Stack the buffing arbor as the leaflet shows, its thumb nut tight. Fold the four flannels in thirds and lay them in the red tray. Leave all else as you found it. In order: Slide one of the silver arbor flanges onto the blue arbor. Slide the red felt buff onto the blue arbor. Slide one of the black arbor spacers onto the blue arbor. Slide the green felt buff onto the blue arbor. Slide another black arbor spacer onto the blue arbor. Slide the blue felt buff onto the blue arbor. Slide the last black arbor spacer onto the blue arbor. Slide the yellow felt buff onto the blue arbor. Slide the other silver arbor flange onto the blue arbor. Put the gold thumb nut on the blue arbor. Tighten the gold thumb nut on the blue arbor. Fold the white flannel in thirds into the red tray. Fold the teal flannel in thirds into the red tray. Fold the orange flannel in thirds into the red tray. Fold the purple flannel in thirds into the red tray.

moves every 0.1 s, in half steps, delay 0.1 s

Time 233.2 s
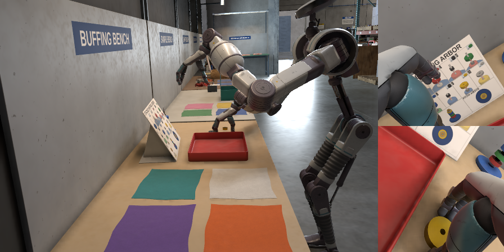C514 R549643751500600500401500510058t521518654i530597655m506596655e642621838 L504556713500600500599500490119t522514652i530370654m506370654e580567631

Rt500508500i500495500m500495500
Rt500500499m500498499
Rt501504499i500495499m500497499
Rt501510498i500492498m500496499
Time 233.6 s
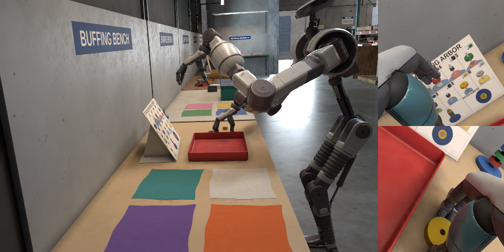C514 R549643751500600499401500510051t521521653i530592655m506592654e642621838 L504556713500600500599500490119t522514652i530370654m506370654e580567631

Rt501514498i500491498m500496499
Rt501515498i500490498m500494499
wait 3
R500496500
R500492500
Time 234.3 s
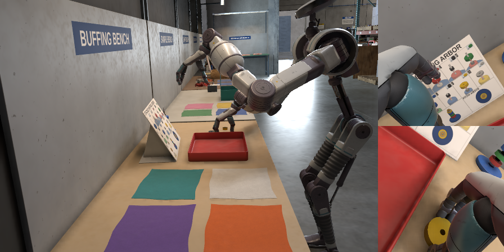C514 R549643751500600500401500510047t522523653i530590654m506590654e642621838 L504556713500600500599500490119t522514652i530370654m506370654e580567631

R500488500
R500488500
R500486500
R500484500
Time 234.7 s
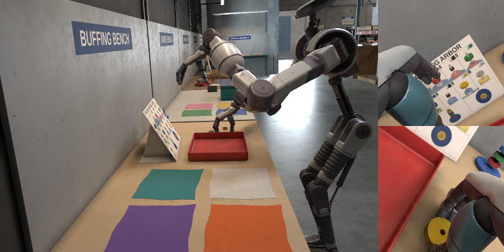C514 R549641751500600500401500510047t522523653i530590654m506590654e641621838 L504556713500600500599500490119t522514652i530370654m506370654e580567631

hold
hold
hold
hold
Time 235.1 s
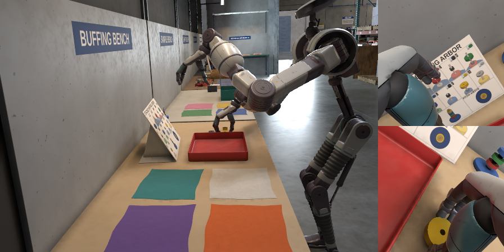C514 R549639751500600500401500510047t522523653i530590654m506590654e641620838 L504556713500600500599500490119t522514652i530370654m506370654e580567631

R500484500
R500468502
R500446504
R499432508e470480503
R499414508e462474503
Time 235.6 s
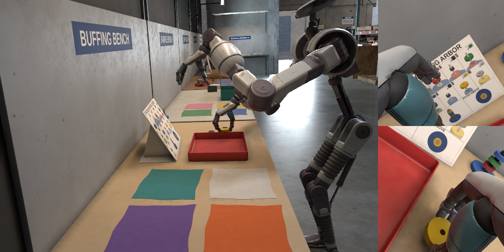C514 R549634752499600499401499510047t522523653i530590654m506590654e639619838 L504556713500600500599500490119t522514652i530370654m506370654e580567631

R495406510e456472500
R487404513e450470496
R474408518e448466498
R456418524
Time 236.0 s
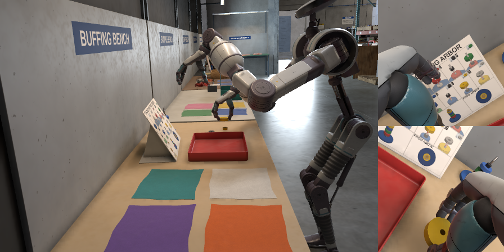C514 R547613754499600499401499510047t522523653i530589654m506590654e627612838 L505556713500600500600500490119t522514652i530370654m506370654e580568631

R437434531502500500500
R421456535
R413472537
R407482536500500502500t499514498
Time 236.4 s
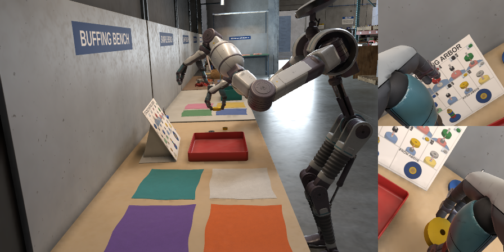C514 R534600761500600500400500510047t522523653i530590654m506590654e618604838 L504556713500600500599500490119t522514652i530370654m506370654e580567631

R407488536e471470506
R406488538e472468504
R406488538e472468500
R406488538e470470495
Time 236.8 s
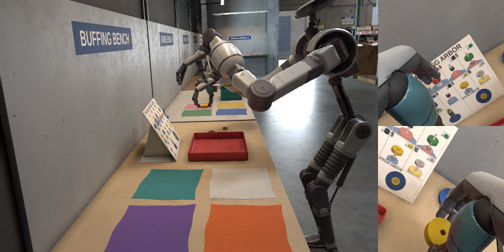C514 R517598767500600500400500510047t521523653i530589654m506590654e613599838 L504556713500600500600500490119t522514652i530370654m506370654e580567631

R406490538e468470493
R406492538e469470491
R406488538502500504500e467466489
R406490538e467464487
